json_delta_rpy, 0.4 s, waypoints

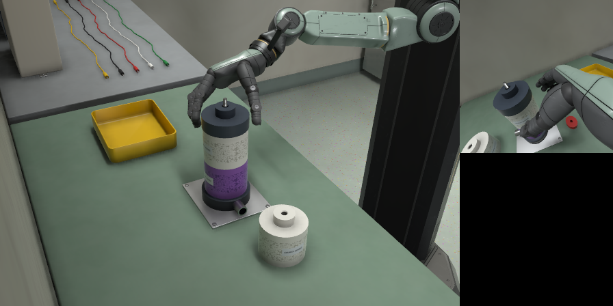R 540 -205 990, 65 46 -61, 58 -82 0, 106, tips 19 -7 149, 27 119 150, 5 118 150, -16 119 146. Camera 1242 374 1516, -64 -52 -56, -63 78 0

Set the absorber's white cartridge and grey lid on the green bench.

{"arm": {"position": {"x": 41.7, "y": 30.7, "z": -5.8}, "rotation": {"roll": 1.5, "pitch": -1.7, "yaw": -0.3}, "thumb": {"thumb_x": 0.0, "thumb_y": 2.0, "thumb_z": 0.0}, "index": {"index_x": -0.1, "index_y": -0.8, "index_z": 0.0}, "middle": {"middle_x": 0.0, "middle_y": -1.9, "middle_z": 0.0}, "ring": {"ring_x": 0.0, "ring_y": -0.9, "ring_z": 0.0}}}
